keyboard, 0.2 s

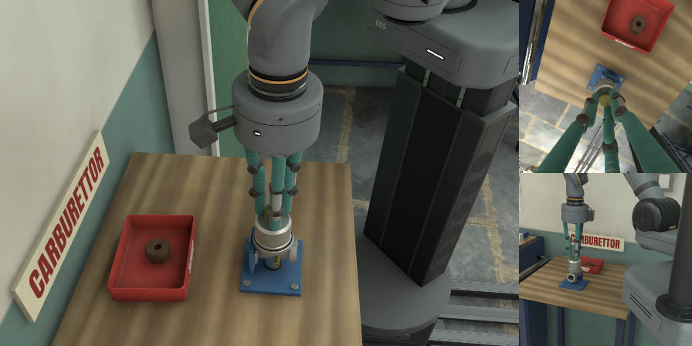R 18 490 449, 0 100 0, -90 0 44, 24. Base. Camera 619, 0 68 73, 100 0 0

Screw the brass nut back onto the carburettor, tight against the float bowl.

> z10
